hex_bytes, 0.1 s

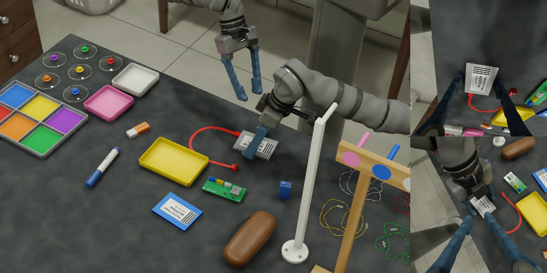R 116 1094 1241, 25 90 -36, -82 0 -58, 30. L 138 1210 1180, -28 95 14, -43 0 -90, 82. Camera 1229, 0 71 70, 100 0 0

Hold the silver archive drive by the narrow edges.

800800800800800800C2A800800800800800800885
